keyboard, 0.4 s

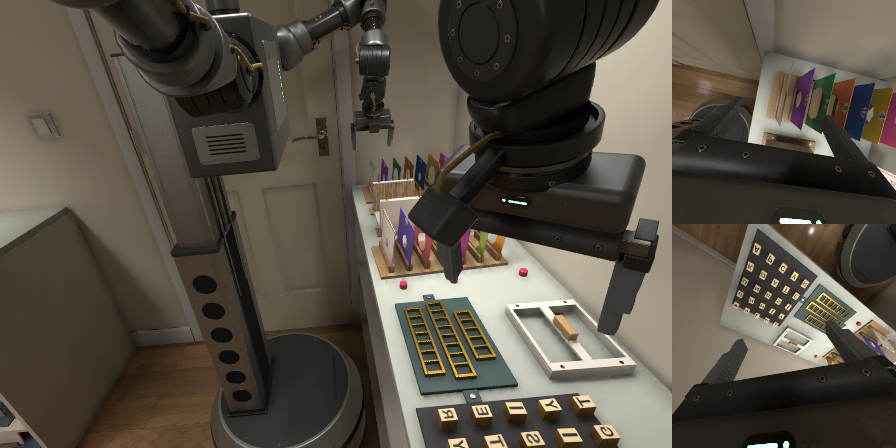R 143 194 226, 20 97 14, -74 5 67, 110. L 98 306 1143, -2 91 41, 100 0 4, 110. Base. Camera 515, -4 47 88, 100 8 0

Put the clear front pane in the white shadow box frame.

R> d15 f2 w81 k2 q34 l17
